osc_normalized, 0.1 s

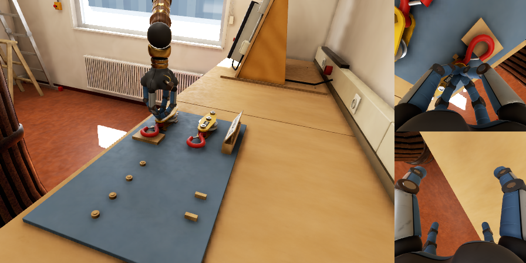R 353 -670 1252, 1 -1 -100, 17 -99 1, 195, tips 0 -110 179, 109 0 179, 0 109 179, -109 0 179. L 532 217 1034, 1 0 -100, -18 -98 0, 5, tips 0 11 176, 13 0 177, -2 -14 177, -11 0 176. Base. Camera 771 -603 1416, -9 88 -47, 99 15 8

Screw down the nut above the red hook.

[0.000, 0.000, 0.000, 0.000, 0.000, 0.000, -1.00, 0.000, 0.000, 0.000, 0.000, 0.000, 0.000, 0.000, 0.000, 0.000, 0.000, 0.000, 0.000, 0.000, 0.000, 0.000, 0.000, 0.000, 0.000, 0.75, 0.000, 0.024, 0.007, 0.032, 0.000, 0.011, 0.001, -0.029, 0.011, -0.025, 0.000, 0.009, 0.000, 0.000, 0.000]
